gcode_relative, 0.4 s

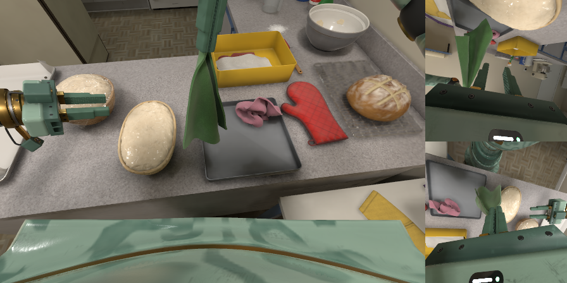R 374 10 386, -21 20 -96, -53 80 28, 3. L 376 250 241, 42 -81 -40, 89 46 0, 31. Base. Head 0 60. Camera 104 0 549, 50 0 -87, 0 -100 0

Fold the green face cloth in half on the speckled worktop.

T1 G91 G1 X2.2 Y-9.6 Z-2.5 A-1.4 B-5.4 C13.9 S0.0
